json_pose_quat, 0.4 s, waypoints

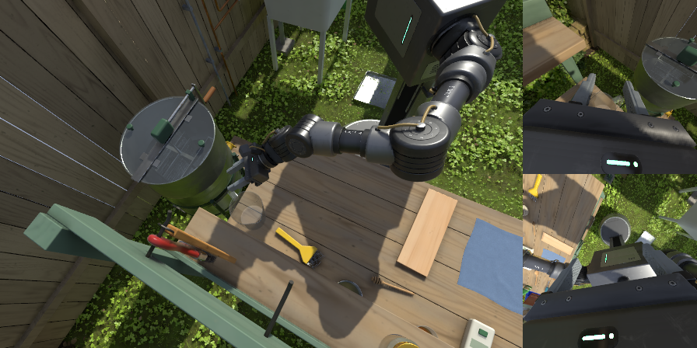R 316 12 740, 0 0 -100, 0 -100 0, 110. L 758 322 317, 85 -1 -52, -13 -97 -19, 50. Camera 645 682 1082, 3 -41 -91, -95 26 -15
{"right": {"position": [0.316, 0.012, 0.740], "rotation": [0.000, -1.000, 0.000, 0.001], "gripper": 0.110}, "left": {"position": [0.758, 0.322, 0.317], "rotation": [0.053, -0.866, 0.104, -0.486], "gripper": 0.050}}

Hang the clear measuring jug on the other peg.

{"right": {"position": [0.316, 0.011, 0.740]}, "left": {"position": [0.746, 0.305, 0.155], "rotation": [-0.046, -0.902, 0.202, -0.379]}}
